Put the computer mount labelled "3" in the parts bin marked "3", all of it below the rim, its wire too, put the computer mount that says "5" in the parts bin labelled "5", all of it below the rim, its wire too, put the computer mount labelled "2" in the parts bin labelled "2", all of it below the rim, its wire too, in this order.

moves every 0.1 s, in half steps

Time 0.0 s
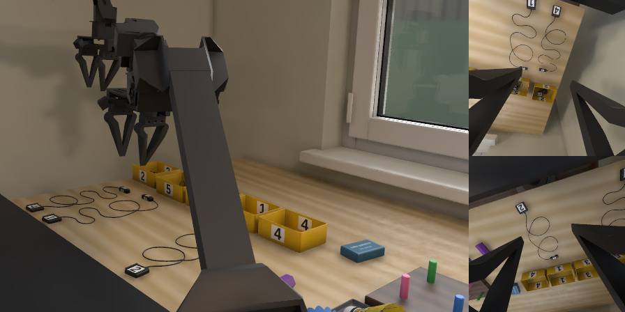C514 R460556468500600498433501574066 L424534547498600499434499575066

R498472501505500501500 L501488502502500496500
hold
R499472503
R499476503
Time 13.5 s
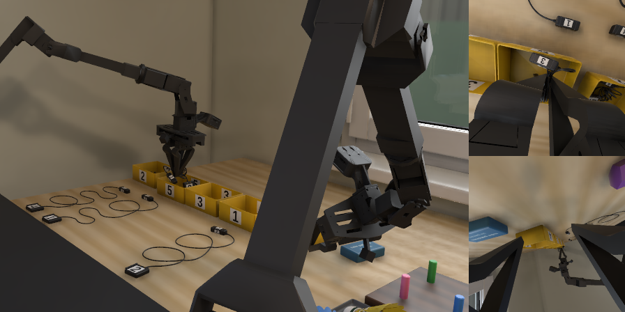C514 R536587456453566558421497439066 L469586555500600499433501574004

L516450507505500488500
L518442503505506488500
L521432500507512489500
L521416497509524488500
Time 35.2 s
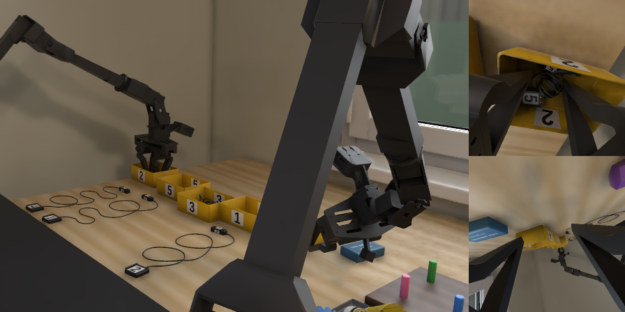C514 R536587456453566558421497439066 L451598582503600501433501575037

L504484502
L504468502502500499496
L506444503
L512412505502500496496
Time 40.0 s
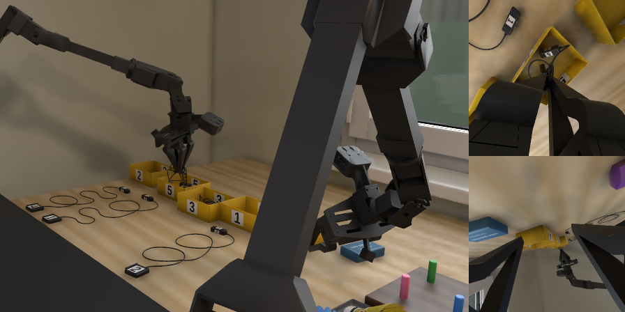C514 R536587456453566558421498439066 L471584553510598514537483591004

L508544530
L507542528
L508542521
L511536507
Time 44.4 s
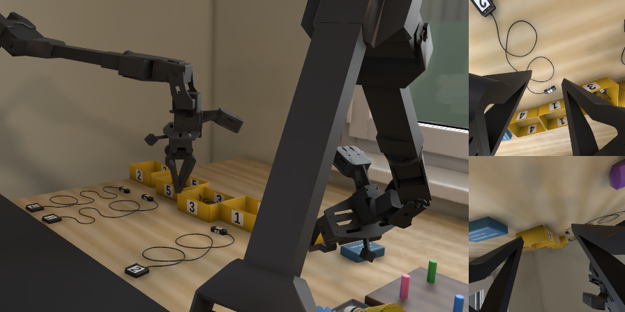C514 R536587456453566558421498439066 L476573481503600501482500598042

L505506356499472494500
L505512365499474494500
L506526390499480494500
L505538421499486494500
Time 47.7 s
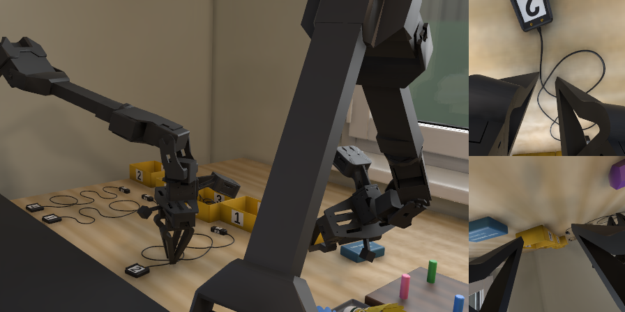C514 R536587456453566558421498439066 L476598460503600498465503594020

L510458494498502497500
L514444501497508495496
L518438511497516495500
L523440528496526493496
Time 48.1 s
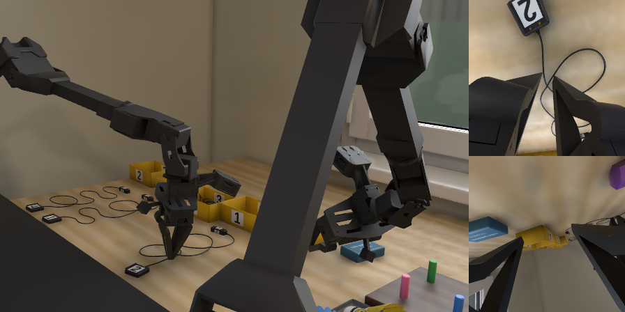C514 R536587456453566558421498439066 L475597461500600498471502596012

L530442545497534490500
L536444558496540489497
L536444562495542487500
L532446563496544489497
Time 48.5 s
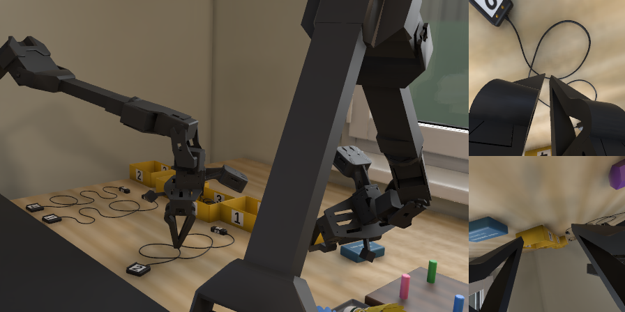C514 R536587456453566558421498439066 L478595469500600497493503600000

L528450560496542489500
L526458552497540490500
L522464543497534490500
L520478530497522490500
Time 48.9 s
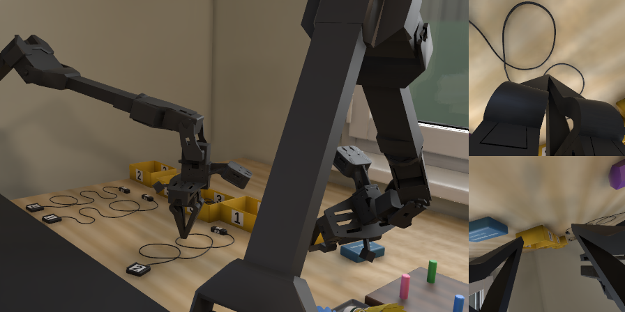C514 R536587456453566558421498439066 L480595477500600496516504599000

L518490520
L513492511498504492500
hold
hold
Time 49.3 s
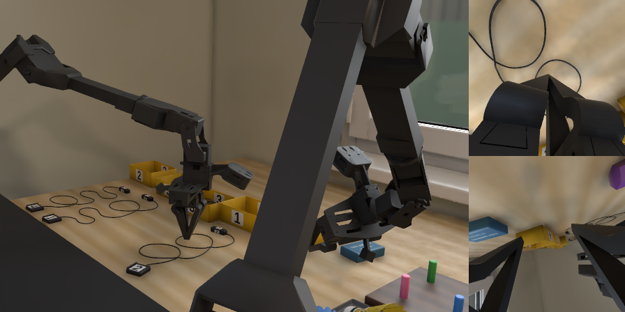C514 R536587456453566558421498439066 L481596479502600496519504598000

hold
L506464490500500496510
L503446477501500495523
L498428464500494493500
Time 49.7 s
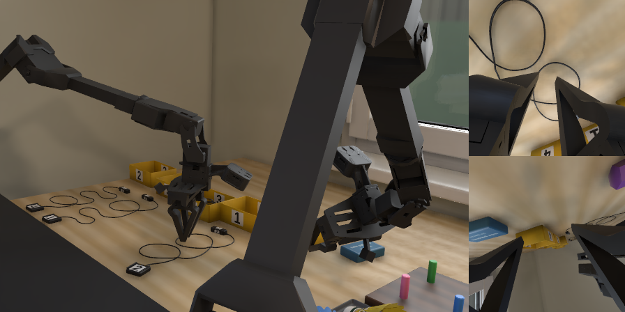C514 R536587456453566558421498439066 L480596479501600496518503598023

L497416451501486490505
L496416442499476487500
L492428442497464488505
L488446443497458490500
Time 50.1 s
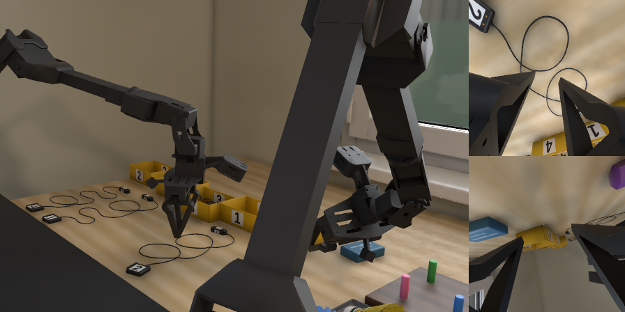C514 R536587456453566558421498439066 L478591471502600498503502600033

L482458446498454492505
L481464447498454492500
L483466447497456490500
L486474452497462490500
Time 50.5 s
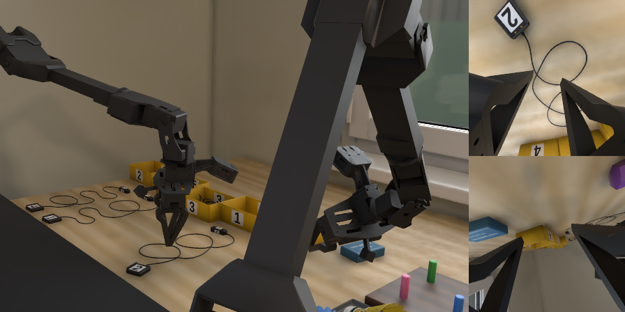C514 R536587456453566558421498439066 L474592464502600499477501597038

L491484461497470490500
L498498473
L503508482498490492503
L506514490
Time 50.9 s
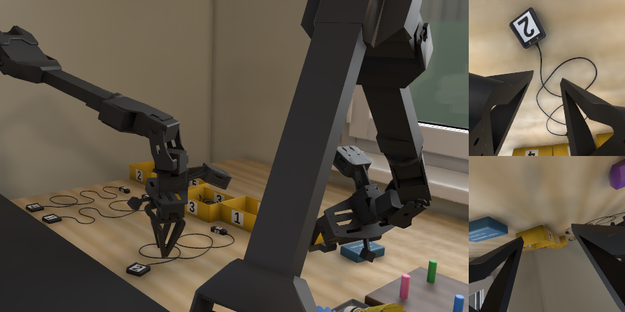C514 R536587456453566558421498439066 L472595460503600499467502594038

L503520494
L501518495498500497500
hold
hold
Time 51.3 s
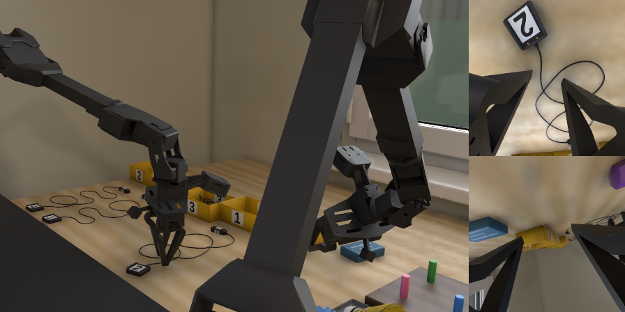C514 R536587456453566558421498439066 L472598460504600499466503594040

hold
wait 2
L503490494499500498460
hold
hold
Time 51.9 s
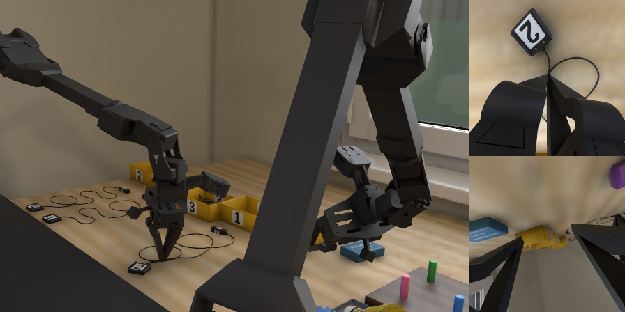C514 R536587456453566558421498439066 L472598459505600498466503594000

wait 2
L503486498
L505470497
L511454498
L520438507500504496500
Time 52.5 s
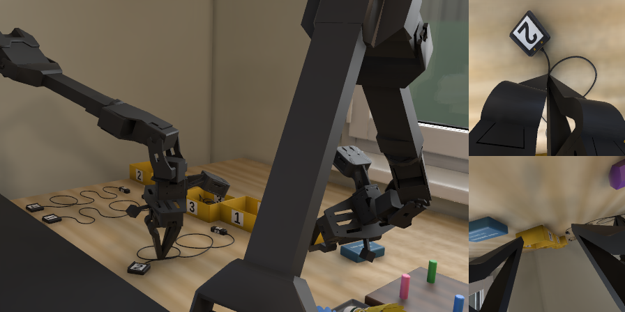C514 R536587456453566558421498439066 L471598460503600499466502594000

L529430518498510492500
L535434533498522492500
L540440546497532490500
L545442555497540490500
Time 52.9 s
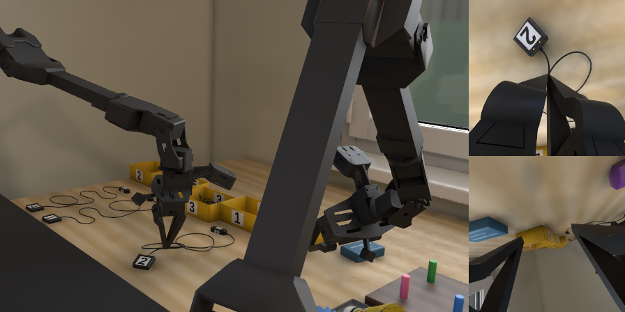C514 R536587456453566558421498439066 L474594465501600499479501598000

L544450560497544490500
L544452560497546490500
L544460560497546490500
L539468551497542490500
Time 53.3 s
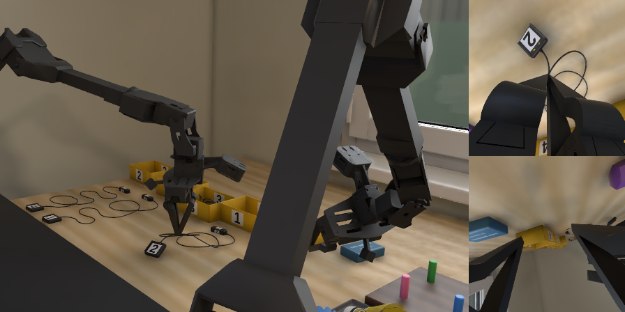C514 R536587456453566558421498439066 L478592473502600498503502600000

L536480542498536492500
L528500528499524494500
L521512516
L516508507
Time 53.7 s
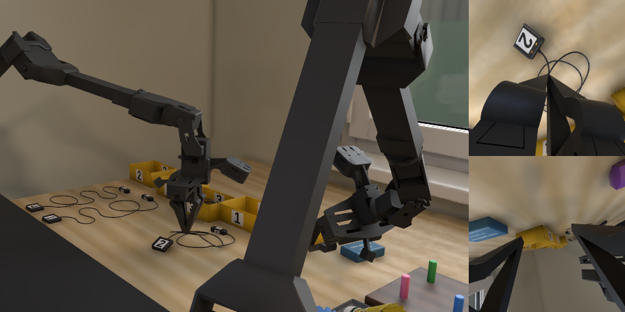C514 R536587456453566558421498439066 L481594479503600498519502598000

hold
L511490503
hold
hold
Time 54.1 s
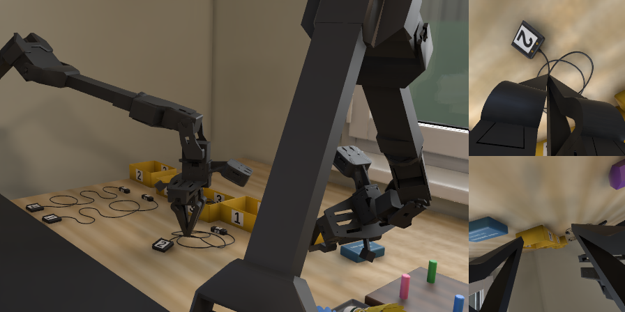C514 R536587456453566558421498439066 L481595479503600498519502598000

L507486496498506497540
L503486489498510497540
L501490486498516497540
L500492484498520497511
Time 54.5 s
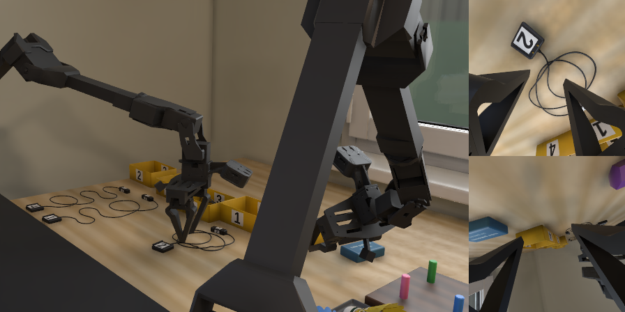C514 R536587456453566558421498439066 L481595478503600497524502597048

L498492485500520496500
L497492488500518496500
L498496489
L504498491
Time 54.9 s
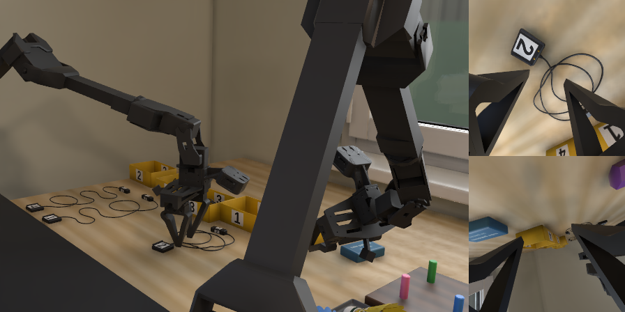C514 R536587456453566558421498439066 L480597477503600497532502595048

L507500492
L505504493
L503504494499502498500
hold
hold
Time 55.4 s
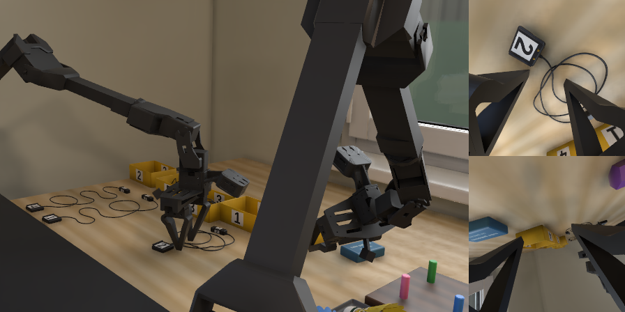C514 R536587456453566558421498439066 L481598477504600497532502595048

L503494494499502498460
L503490494499502498460
L501488490499502498464
L497488474
